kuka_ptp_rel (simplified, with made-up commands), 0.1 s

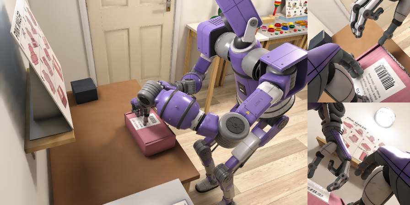R joints 21 31 -33 139 119 43 -111, 466 -103 913, 88 8 -46, 46 4 89, 56, tips 15 9 124, 24 80 126, 6 81 125, -10 40 66. L joints 103 23 -66 83 91 -73 -36, 538 -29 888, 0 0 -100, -1 100 0, 44, tips 12 -18 125, 24 -76 125, 6 -79 127, -10 -41 66. Torso joints 347. Base. Camera 830 690 1538, -35 -73 -59, -91 41 2

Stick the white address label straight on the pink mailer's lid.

R: PTP_REL {A1 0.82, A2 1.92, A3 1.81, A4 -0.35, A5 2.40, A6 -0.39, A7 0.88}
R: GRIP(51.3)
L: PTP_REL {A1 -0.64, A2 0.15, A3 -0.19, A4 0.38, A5 -0.45, A6 0.46, A7 0.01}
L: GRIP(44.3)
